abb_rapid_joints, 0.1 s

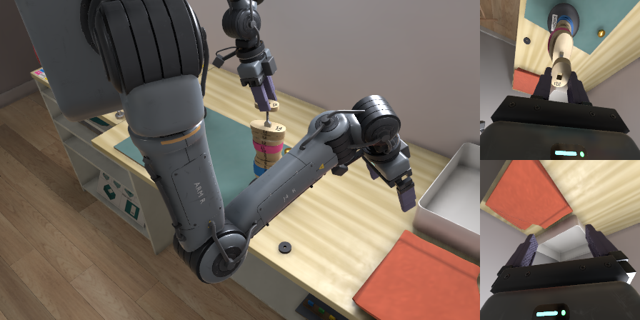R joints -2 6 -15 113 29 -90 -13, 469 -215 287, 34 0 -94, 0 100 0, 94. L joints 68 48 -92 130 -70 -31 118, 346 134 333, 19 -20 -96, 73 69 0, 33. Torso joints 747. Base. Camera -22 -716 948, 24 72 -65, 93 -37 -7
T_ROB_R: MoveAbsJ [-1.6,6.4,-14.9,112.8,29.1,-90.3,-12.7], vmax, fine, tool0;
T_ROB_R: g_MoveTo 94.0;
T_ROB_L: MoveAbsJ [68.5,47.7,-92.2,130.1,-70.3,-31.2,118.2], vmax, fine, tool0;
T_ROB_L: g_MoveTo 32.7;
Set_torso [747.4];
Set_base [0.0,0.0,0.0];

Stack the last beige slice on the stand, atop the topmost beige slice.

T_ROB_L: MoveAbsJ [66.7,47.7,-92.7,128.7,-68.2,-32.6,115.8], vmax, fine, tool0;
T_ROB_L: g_MoveTo 0.0;
Set_base [0.1,0.1,0.0];
